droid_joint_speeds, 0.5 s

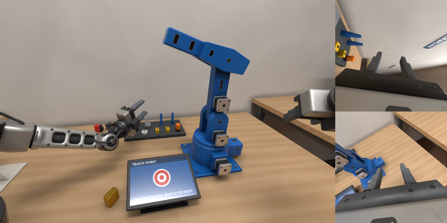R joints 112 29 -96 97 70 -60 -124, 575 -33 271, 71 27 -65, 36 -93 1, 49. L joints 77 85 -107 100 -67 -48 -117, 540 483 182, 97 9 24, -24 -3 97, 51. Torso joints 236. Base. Head 35 25. Camera 115 53 443, 74 52 -42, 57 -82 0

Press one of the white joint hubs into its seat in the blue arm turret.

[0.01, 0.01, 0.00, -0.01, 0.03, -0.03, -0.03, 0.56, 0.04, 0.11, 0.16, -0.10, 0.50, 0.91, 0.74, 0.54, 0.000, 0.000, 0.000, 0.000, 0.00, 0.00]
